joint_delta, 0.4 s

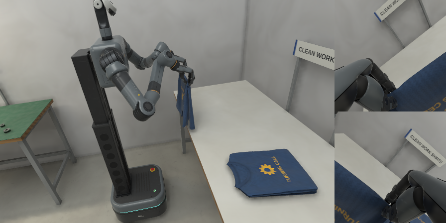R joints 21 38 -41 137 8 -96 58, 488 -99 1162, 12 1 -99, 99 1 12, 2, tips 18 34 124, 24 53 126, 6 53 125, -13 47 121. L joints 23 41 -42 137 10 -95 61, 493 103 1162, 12 0 -99, -99 0 -12, 4, tips 13 -33 124, 24 -53 126, 6 -54 125, -13 -49 122. Torso joints 841. Base. Camera 246 -1249 1655, 7 86 -51, 98 -14 -11

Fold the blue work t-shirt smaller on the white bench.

R502492492422497567493498t501521492i499487494m500494497r500500500 L502489489422493567492496t506478492i499512495m500508496r501501499 B500500500
